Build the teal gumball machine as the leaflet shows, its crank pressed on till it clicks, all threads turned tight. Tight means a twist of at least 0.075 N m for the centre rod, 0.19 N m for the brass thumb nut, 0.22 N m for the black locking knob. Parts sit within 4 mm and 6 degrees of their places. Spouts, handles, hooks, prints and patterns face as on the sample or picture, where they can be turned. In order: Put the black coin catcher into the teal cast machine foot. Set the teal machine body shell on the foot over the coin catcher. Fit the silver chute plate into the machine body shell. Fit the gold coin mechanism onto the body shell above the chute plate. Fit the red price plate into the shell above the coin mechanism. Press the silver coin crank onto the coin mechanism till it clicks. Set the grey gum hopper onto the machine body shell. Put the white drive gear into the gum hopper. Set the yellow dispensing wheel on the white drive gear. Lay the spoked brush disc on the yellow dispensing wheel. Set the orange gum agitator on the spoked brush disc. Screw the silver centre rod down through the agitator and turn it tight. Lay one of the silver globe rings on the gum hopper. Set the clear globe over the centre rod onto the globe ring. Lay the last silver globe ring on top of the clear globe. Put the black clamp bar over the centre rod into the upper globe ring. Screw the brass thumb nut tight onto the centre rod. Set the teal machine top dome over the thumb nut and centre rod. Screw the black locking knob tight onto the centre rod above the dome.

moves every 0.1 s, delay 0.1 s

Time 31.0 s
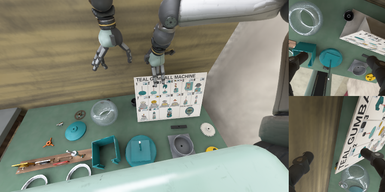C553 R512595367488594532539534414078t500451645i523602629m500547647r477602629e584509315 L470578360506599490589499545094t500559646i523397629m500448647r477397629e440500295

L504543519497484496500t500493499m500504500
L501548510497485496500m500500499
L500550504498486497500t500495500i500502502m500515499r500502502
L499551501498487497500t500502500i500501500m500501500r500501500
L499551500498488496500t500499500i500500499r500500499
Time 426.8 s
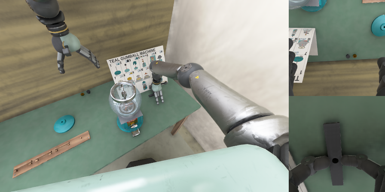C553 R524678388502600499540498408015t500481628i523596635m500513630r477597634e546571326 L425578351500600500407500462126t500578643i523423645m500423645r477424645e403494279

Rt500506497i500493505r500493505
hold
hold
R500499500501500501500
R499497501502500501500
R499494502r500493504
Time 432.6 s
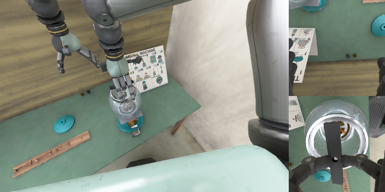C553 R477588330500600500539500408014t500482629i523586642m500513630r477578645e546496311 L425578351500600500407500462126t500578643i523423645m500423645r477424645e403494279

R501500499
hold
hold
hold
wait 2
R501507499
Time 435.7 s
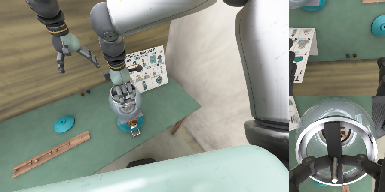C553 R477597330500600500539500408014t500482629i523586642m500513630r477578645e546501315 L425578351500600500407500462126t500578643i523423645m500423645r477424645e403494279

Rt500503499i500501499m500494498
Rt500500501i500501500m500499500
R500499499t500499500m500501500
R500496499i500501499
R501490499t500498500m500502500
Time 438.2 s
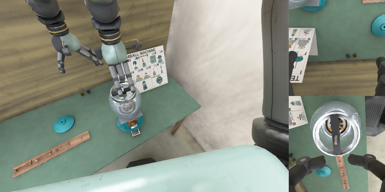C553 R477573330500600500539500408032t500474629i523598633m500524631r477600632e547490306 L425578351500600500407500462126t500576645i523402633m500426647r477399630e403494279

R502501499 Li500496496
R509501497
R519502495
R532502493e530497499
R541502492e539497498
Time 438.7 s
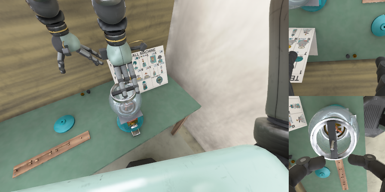C553 R485574328500600500539500408032t500474629i523598633m500524631r477600632e556489306 L425578351500600500407500462126t500576645i523402633m500426647r477398629e404494279

R547503490e546499497
R550504489
R550503489e546498487
R550503489e545495480
R551503489e546499480
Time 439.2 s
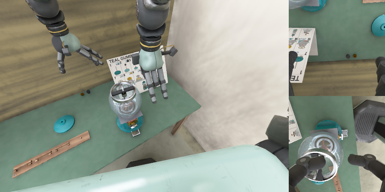C553 R511576322500600500539500408032t500474629i523598633m500524631r477600632e582488300 L425578351500600500407500462126t500576645i523402633m500426647r477398629e403494279

R550503489
R548504490500500499500
R543504491
R532502493
R520501495
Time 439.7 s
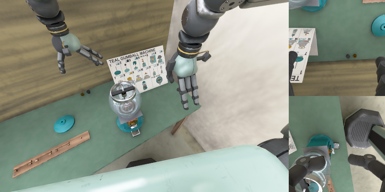C553 R535577318499600500540500408032t500474629i523598633m500524631r477600632e604494291 L425578351500600500407500462126t500576645i523402633m500426647r477398629e403494279

R510501497
hold
hold
hold
hold
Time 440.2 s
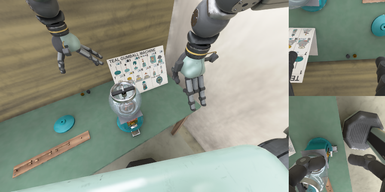C553 R537577317500600500540500408032t500474629i523598633m500524631r477600632e606494290 L425578351500600500407500462126t500576645i523402633m500426647r477398629e403494279

B504507500
B511518500
B518530500
B524540501
B528547501
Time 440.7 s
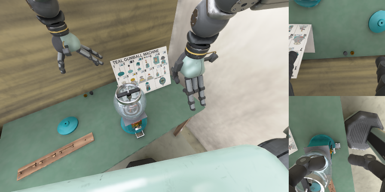C553 R537578317500600500540500408032t500474629i523598633m500524631r477600632e605494291 L424578351500600500407500462126t500576645i523402633m500426647r477398629e403494279

B531551500
B530550500
B528546500
B524540500
B518530500
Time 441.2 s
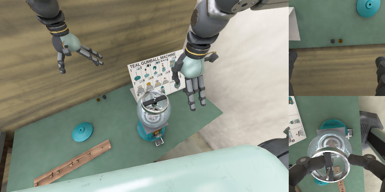C553 R538577317500600500540500408032t500474629i523598633m500524631r477600632e607494290 L425578351501600500407500462126t500576645i523402633m500426647r477398629e404494279

B511519501
hold
R504501497
hold
hold
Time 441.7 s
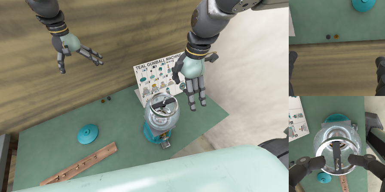C553 R537577317500600500540500408032t500474629i523598633m500524631r477600632e605494291 L425577351500600500407500462126t500576645i523402633m500426647r477398629e403494279

hold
hold
hold
hold
hold
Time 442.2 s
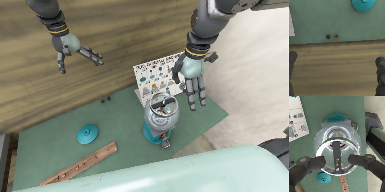C553 R537578317500600500540500408032t500474629i523598633m500524631r477600632e606494291 L425578351500600500407500462126t500576645i523402633m500426647r477398629e403494279

hold
L499506500500502500500t500498500m500502500
L499512501500504500500t500494500m500506500
L498519502500507500500t500491500m500509500
L497525503500509500500t500489500m500510500
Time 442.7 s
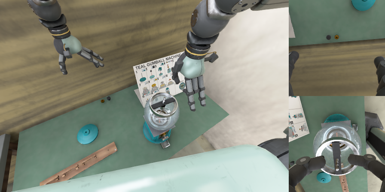C553 R537578317500600500540500408032t500474629i523598633m500524631r477600632e606494291 L424582352500600500405500468120t500570645i523402633m500432647r477398629e403496281

L496531503500511500500t500490500m500511500
L495534505501512500500t500491500m500511500e491521511
L496536505501513500500t500493500m500511500e490525512
L496536505500513500500t500494500m500511500e491526512
L496537505500514500500t500494500m500511500e493526512
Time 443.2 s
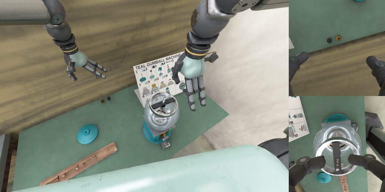C553 R537578317500600500540500408032t500474629i523598633m500524631r477600632e606494290 L422601355500600499400500491092t500558646i523402633m500448647r477398629e399508287

L495537505501514500500t500493499m500511500e493527511
L495537506501513500500t500492499m500512500e495528511
L496536506500513500500t500492500m500512500e496528510
L496537505500514500500t500491500m500512500
L495538505501514500500t500491500m500505500e499526509
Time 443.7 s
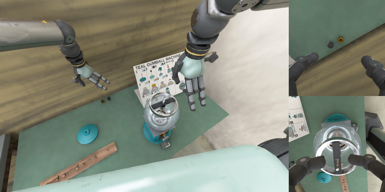C553 R537578317500600500540500408032t500474629i523598633m500524631r477600632e606494291 L419622358500600499401500517066t500549645i523402633m500465647r477398629e397522293

L496537505501513499500t500491500m500505500e499527508
L496536505501513499500t500491500e500529508
L496536506501513500500t500491500e502530508
L496537505500513500500t500497500
L496536505500513500500t500495499i500497497m500510498r500502502e507527508
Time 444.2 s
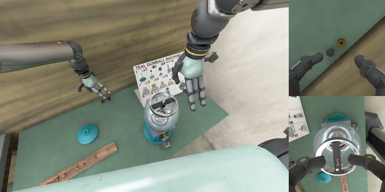C553 R537578317500600500540500408032t500474629i523598633m500524631r477600632e606494290 L417642362500600499409501541050t500537645i523402633m500470647r477398629e398538298

L496537505501514500500t500499500i500495496m500501500r500499500e507526507
L496536505501513500500t500495500m500499500e508525507
L496535505501512500500e510525506
L496530505501511500500t500496500e509525506
L497525504501510500500e509521504
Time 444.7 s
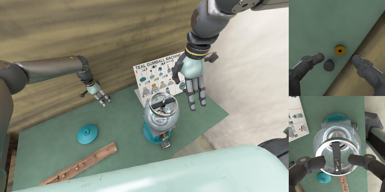C553 R537577317500600500540500408032t500474629i523598633m500524631r477600632e606494290 L414661365500600500422500562045t500533645i523399630m500471647r477397629e403552301

L498519502501507500500
L499513501500504500500
L499506500500502501500
hold
hold
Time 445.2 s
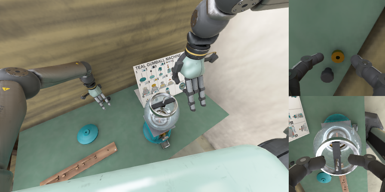C553 R537578317500600500540500408032t500474629i523598633m500524631r477600632e606494290 L414667366499600500427500568044t500532645i523398630m500471647r477397629e406556302

hold
hold
L503503504
L506506507501500499500
L506511507e512517503
L504515505
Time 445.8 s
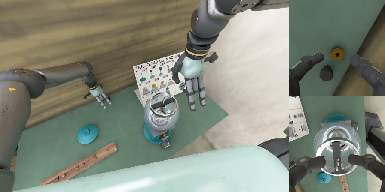C553 R537578317500600500540500408032t500474629i523598633m500524631r477600632e606494291 L415670368500600500427500568044t500532645i523398630m500471647r477397629e409560303

L502515503
L500512501
L499507500
hold
hold
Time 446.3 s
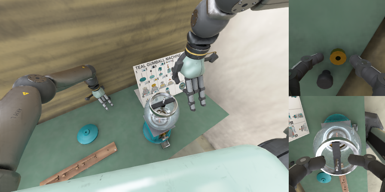C553 R537578317500600500540500408032t500474629i523598633m500524631r477600632e606494291 L416675369500600501427499568043t500531645i523398630m500471647r477397629e412565304

Lt500502500
L498501500
L498502500
L500500499500500500500
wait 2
L499500500
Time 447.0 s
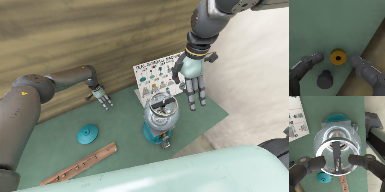C553 R537578317500600500540500408032t500474629i523598633m500524631r477600632e606494290 L417675369500600501427499568043t500532645i523398630m500471647r477397629e412564303

hold
Lt500502499
L498499500499500499500t500498500m500502500
Lt500495500m500505500
hold
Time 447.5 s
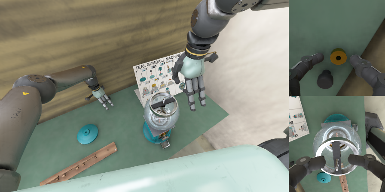C553 R537578317500600500540500408032t500474629i523598633m500524631r477600632e606494291 L416674369500600501426500568040t500529645i523398630m500472647r477397629e412565304

Lt500495500m500505500
Lt500495500m500505500
Lt500495500m500505500
Lt500495500m500505500
Lt500495500m500505500
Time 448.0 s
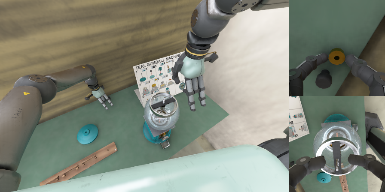C553 R537578317500600500540500408032t500474629i523598633m500524631r477600632e606494290 L416674369501600500426500568026t500522645i523398630m500479647r477397629e413565304

Lt500495500m500505500
L500501499t500497499i500500499m500506498r500502501
L500502499t500491496i500502502m500515494r500505504
Lt500486494i500505504m500523490r500506505
Li500507505r500506505
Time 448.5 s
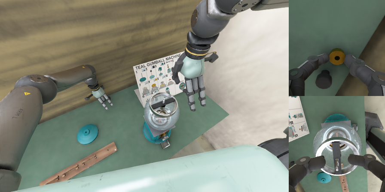C553 R537578317500600500540500408032t500474629i523598633m500524631r477600632e606494290 L416675369501600500426500568021t500520644i523401633m500481646r477401632e413565304

Lt500485495i500507505m500522491r500506505
Lt500486495i500507505r500506505
L500502499i500507504r500507505
Li500507504r500507504
Li500507504r500507504
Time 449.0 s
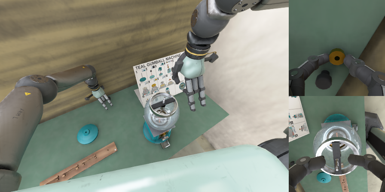C553 R537578317500600500540500408032t500474629i523598633m500524631r477600632e606494291 L416675369501600500426500568021t500520644i523413640m500482646r477410639e413565304

Li500507504r500507504
Li500507504r500507504
Lr500507504
hold
hold
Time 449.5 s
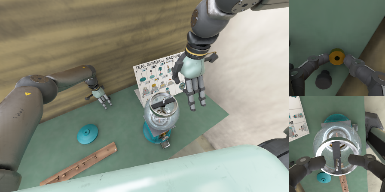C553 R537578317500600500540500408032t500474629i523598633m500524631r477600632e606494291 L416675369501600500426500568021t500520644i523420645m500482646r477420644e413565304

L500493499
L501485498
L502477498500501500500
L505472496500503500500
L512467494500507500500
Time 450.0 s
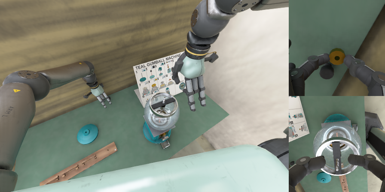C553 R537577317500600500540500408032t500474629i523598633m500524631r477600632e606494290 L417666369501600501428500569021t500520644i523421645m500482646r477421645e408558303

L520465490500512500500
L525465488500514500500
L526464487500514500500
L525467488500514500500
L521473490499512500500
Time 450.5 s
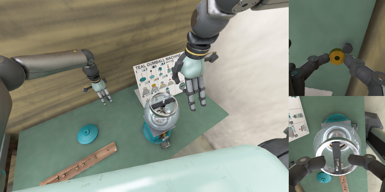C553 R537578317500600500540500408032t500474629i523598633m500524631r477600632e606494290 L430646363501600501447499585021t500520644i523421645m500482646r477421645e403543301

L516480492499509499500
L511487495500506499500
L505494497500503500500
L501498499
hold
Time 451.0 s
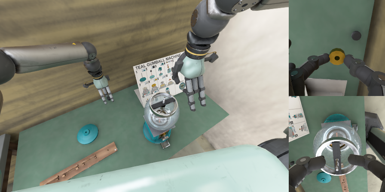C553 R537578317500600500540500408032t500474629i523598633m500524631r477600632e606494290 L435640361501600500456500590021t500520644i523421645m500482646r477421645e403539301

hold
B499499500
B494495500
B483486500
B472476500
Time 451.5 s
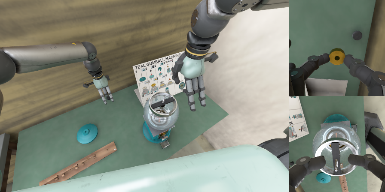C553 R538578316501600499540499408032t500474629i523598633m500524631r477600632e607494289 L436640361502600500456501590021t500520644i523421645m500482646r477421645e404538299

B463468500
B458464500
B457463500
B461466500
B468472501
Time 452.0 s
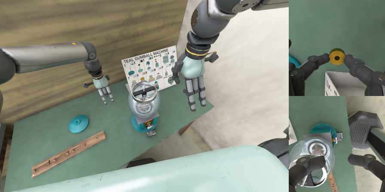C552 R537577317500600500540500408032t500474629i523598633m500524631r477600632e605494291 L435639362501600500456500590021t500520644i523421645m500482646r477421645e403539301

B477480501
B488490500
hold
hold
hold
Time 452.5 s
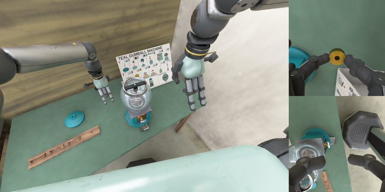C553 R537578317500600500540500408032t500474629i523598633m500524631r477600632e606494290 L435640362501600500456500590021t500520644i523421645m500482646r477421645e403539301

hold
hold
hold
hold
hold
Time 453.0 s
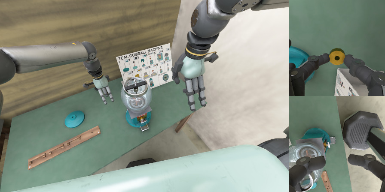C553 R537578317500600500540500408032t500474629i523598633m500524631r477600632e606494290 L435640361501600500456500590021t500520644i523421645m500482646r477421645e403539301

hold
L500499499
L502491498500502500500
L504481497500505500500
L507470496500509500500
L509460496500512500500
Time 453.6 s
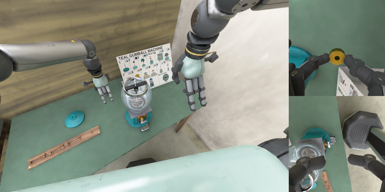C553 R537578317500600500540500408032t500474629i523598633m500524631r477600632e606494290 L436634361501600500461500592021t500520644i523421645m500482646r477421645e403534300

L510454495500513500500
L511451494500514500500e509461493
L511450494500514500500e511459491
L511450494500514500500e512464491
L511451494499515500500e517463490
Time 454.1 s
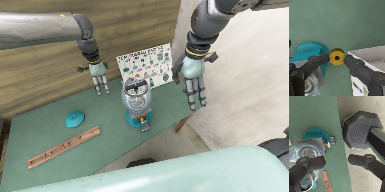C553 R537578317500600500540500408032t500474629i523598633m500524631r477600632e606494291 L442607359501600500486500599021t500520644i523421645m500482646r477421645e406514295

L512450494499515500500e519463488
L516452493500515500500e519467488
L520456491500516500500e522467487
L527460487500517501500e525469487
L534468484500517501500e524477490
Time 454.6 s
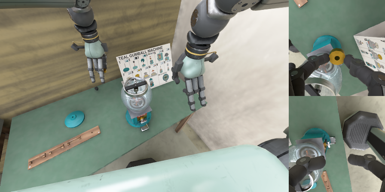C553 R537578317500600500540500408032t500474629i523598633m500524631r477600632e606494291 L451581355501600500516500599021t500520644i523421645m500482646r477421645e418495288

L542481482500517500500e522485494
L545493481499515500500
L547498480499515500500
L546500480500514499500
L543501481500513499500
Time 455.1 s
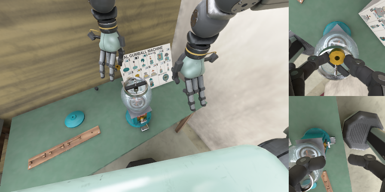C553 R537578317500600500540500408032t500474629i523598633m500524631r477600632e606494290 L475573345500600499546501589021t500520644i523421645m500482646r477421645e429490286

L540501483500512500500
L531500487500509500500
L520500491500506500500
L509500495500503499500
L502501497
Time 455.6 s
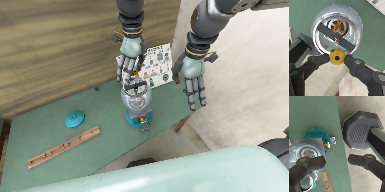C553 R537578317500600500540500408032t500474629i523598633m500524631r477600632e605494291 L492573338500600499560501580021t500520644i523421645m500482646r477421645e437489287

hold
hold
L494506501
L490513503499500499500
L492517502
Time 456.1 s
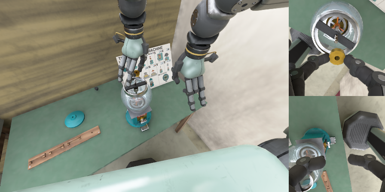C553 R537578317500600500540500408032t500474629i523598633m500524631r477600632e606494291 L491575339501600499560501580021t500520644i523421645m500482646r477421645e435491288

L497516500
L499510499
L500503499
L500501498
hold
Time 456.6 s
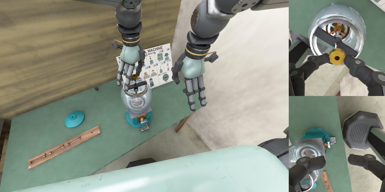C553 R537578317500600500540500408032t500474629i523598633m500524631r477600632e606494291 L490581339501600498560501580021t500520644i523421645m500482646r477421645e434493290

hold
L499502498
L499504498
L500506498
L500506499
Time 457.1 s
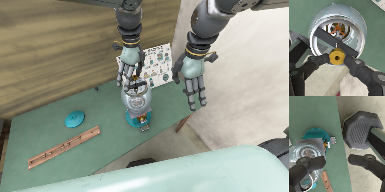C553 R537578317500600500540500408032t500474629i523598633m500524631r477600632e606494291 L490582339501600498560501580021t500520644i523421645m500482646r477421645e433494290

L500506499
L499505499
L499503498
hold
L500501499
